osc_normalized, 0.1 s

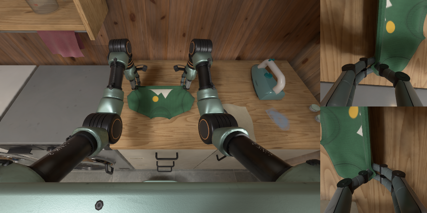R 622 -131 955, 4 12 -99, 100 0 4, 0, tips 0 -9 145, 12 3 146, -12 3 145. L 621 125 955, 3 -13 -99, -100 -1 -3, 0, tips 0 9 145, 12 -3 146, -12 -5 146. Base. Head 0 57. Camera 125 0 1521, 54 0 -84, 0 -100 0

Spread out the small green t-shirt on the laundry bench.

[0.000, 0.000, 0.000, 0.000, 0.000, 0.000, 1.00, 0.000, 0.000, 0.000, 0.000, 0.000, 0.000, 0.000, 0.000, 0.000, 0.000, 0.000, 0.000, 0.000, 0.000, 0.000, 1.00, 0.000, 0.000, 0.000, 0.000, 0.000, 0.000, 0.000, 0.000, 0.000, 0.000, 0.000, 0.000, 0.000, 0.000]
